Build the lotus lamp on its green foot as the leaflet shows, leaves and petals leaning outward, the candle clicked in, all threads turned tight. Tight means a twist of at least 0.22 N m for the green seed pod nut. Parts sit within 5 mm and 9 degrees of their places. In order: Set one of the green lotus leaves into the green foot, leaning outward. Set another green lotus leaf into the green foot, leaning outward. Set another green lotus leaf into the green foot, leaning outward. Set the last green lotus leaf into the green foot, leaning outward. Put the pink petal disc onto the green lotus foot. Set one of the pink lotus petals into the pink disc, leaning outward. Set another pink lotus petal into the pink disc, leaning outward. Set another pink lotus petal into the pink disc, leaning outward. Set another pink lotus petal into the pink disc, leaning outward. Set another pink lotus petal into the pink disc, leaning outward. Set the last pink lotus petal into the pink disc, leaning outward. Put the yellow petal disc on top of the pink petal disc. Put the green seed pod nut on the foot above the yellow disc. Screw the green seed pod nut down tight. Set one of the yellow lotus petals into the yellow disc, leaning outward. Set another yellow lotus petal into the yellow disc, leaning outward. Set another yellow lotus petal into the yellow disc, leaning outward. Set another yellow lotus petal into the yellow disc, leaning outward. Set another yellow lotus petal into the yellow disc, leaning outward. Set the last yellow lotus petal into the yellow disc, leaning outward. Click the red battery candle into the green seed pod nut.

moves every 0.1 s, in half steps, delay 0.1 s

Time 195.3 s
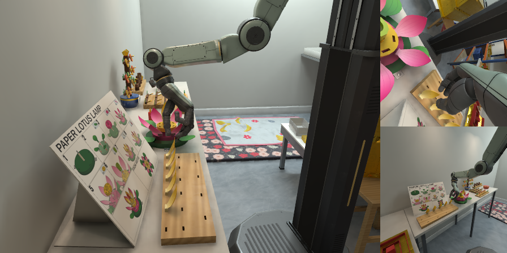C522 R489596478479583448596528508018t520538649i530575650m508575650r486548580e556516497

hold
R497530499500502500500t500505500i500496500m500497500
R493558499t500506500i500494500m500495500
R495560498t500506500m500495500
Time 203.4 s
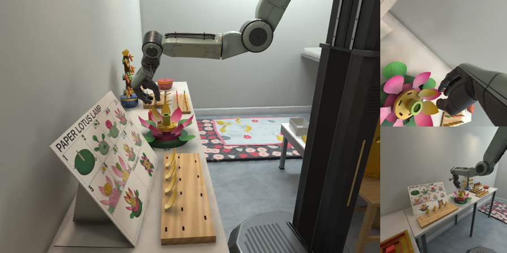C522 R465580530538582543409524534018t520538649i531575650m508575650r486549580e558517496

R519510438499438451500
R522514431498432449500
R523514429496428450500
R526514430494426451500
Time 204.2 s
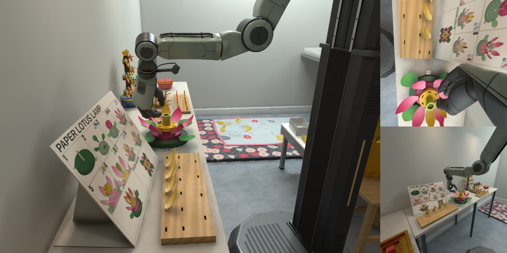C522 R474583503522560577457577452018t520538649i531575650m508575650r486549580e555516489

R531512438484422461500
R529512439483420464500
R528510442482420466500
R529508444480420467500
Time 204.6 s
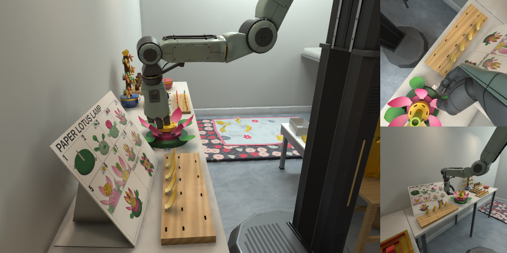C522 R479585489493566575515575436018t520538649i531575650m508575650r486549580e557516485

R528506446479420468500
R525506448478422471500
R523508449474424473500
R523510449472424474500
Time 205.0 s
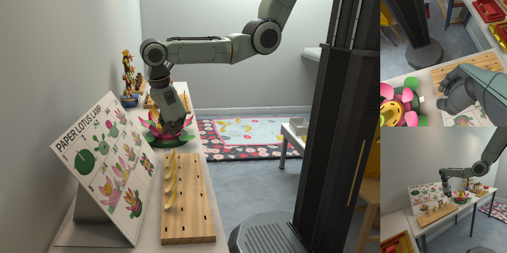C522 R484587476470580551567556452018t520538649i531575650m508575650r486549580e559517483

R522508452473424476500
R519510456473428478500
R514518463474440482500
R508524473481456485500
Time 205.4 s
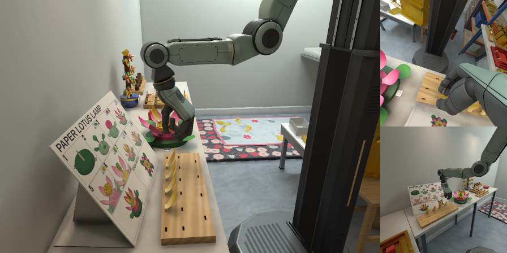C522 R489590464467593514593535490018t520538649i531575650m508575650r486549580e559517482

R503524485489474492500
R499520494
R502512499
hold
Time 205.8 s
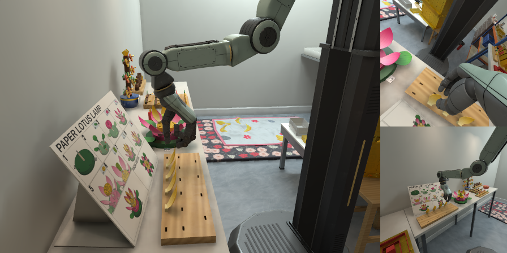C522 R490595459472596498596528508018t520538649i531575650m508575650r486549580e557516481

R500500500
hold
hold
hold
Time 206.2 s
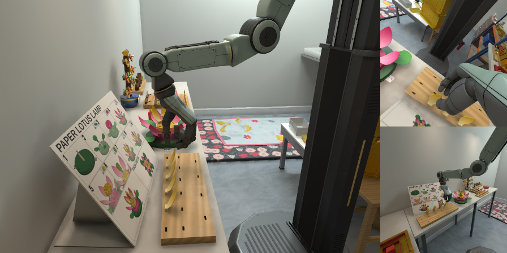C522 R490596459471596498596529508018t520538649i531575650m508575650r486549580e557516480

R499532498t500504500i500496500m500497500
R497562499498500501500t500505500i500494500m500496500
R497562499t500505500i500494500m500496500
R497546499t500505500i500494500m500495500
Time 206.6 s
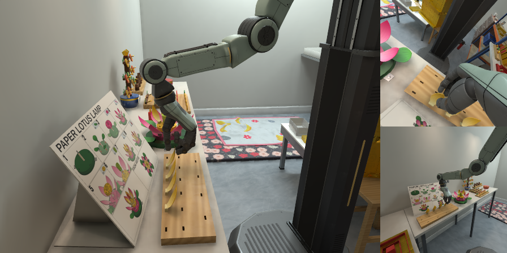C522 R490603459471596498596529507013t520541649i531572650m508573650r486549580e555515480

R499526498t500504500i500494500m500495500
Rt500505500i500493499m500495500
Rt500505500m500495500
Rt500505500m500495500
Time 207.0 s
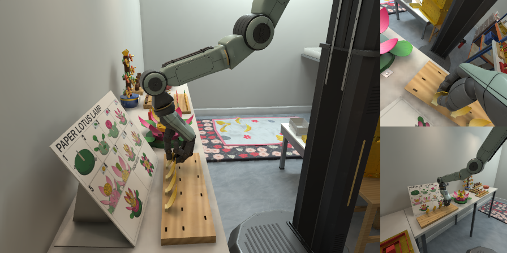C522 R490609458471596498595529507001t520546649i531564650m508567650r486549580e552513479

Rt500503499m500500499
Rt500506498i499496499m500499499r500500497
Rt501507496m499499498r500500496
Rt501508497i498494498m499497499
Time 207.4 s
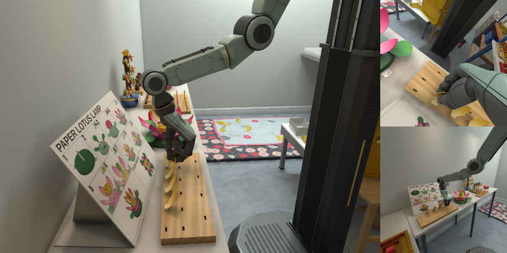C522 R490609458471596498595529507000t520547649i531563650m508565649r486549579e552513479

R500494500r500500497
R500486500r500500497
R501478502r500500497
R501472502r500501497
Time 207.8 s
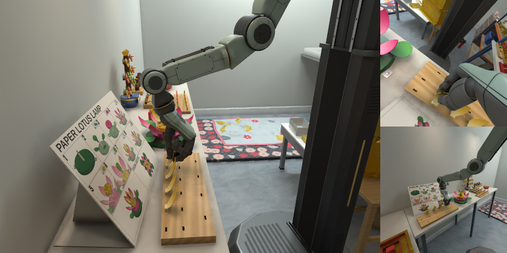C522 R490608458471596498595529507000t519548648i531563650m508564649r486549574e553514479

R499470512500504500500r500501497
R498470530500508500500
R495466559501512502500r500501497
R494460587500518504500
